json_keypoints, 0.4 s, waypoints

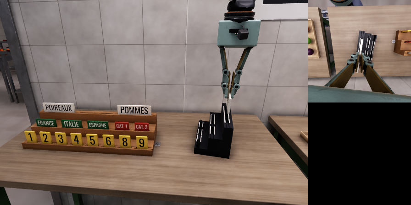R 553 0 212, 0 0 -100, 44 90 0, 5. Base. Camera -74 387 455, 91 -16 -38, -18 -98 -2
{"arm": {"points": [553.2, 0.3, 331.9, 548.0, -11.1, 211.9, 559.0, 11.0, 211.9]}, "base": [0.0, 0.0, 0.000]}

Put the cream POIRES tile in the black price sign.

{"arm": {"points": [552.8, 0.9, 324.1, 548.5, -8.3, 204.1, 557.3, 9.7, 204.1]}}
